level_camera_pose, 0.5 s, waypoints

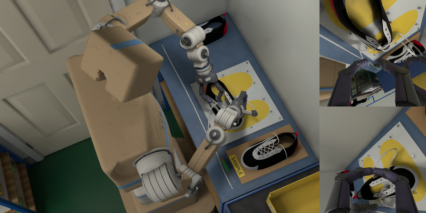R 176 1522 698, 42 68 60, -10 69 -71, 0, tips 0 -7 130, 0 6 131. L 45 1545 726, 25 83 -51, 93 -35 -12, 21, tips 0 19 146, 0 -18 146. Base. Camera 1660, -11 90 41, 99 12 0
R544880424542568560490569429000t500500500i500500500 L511886431525583449593465488021t500500500i500500500 B500500500

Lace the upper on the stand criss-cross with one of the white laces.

R546889425537575555479564427000t500505497i500491495 Lt500501500i500499500
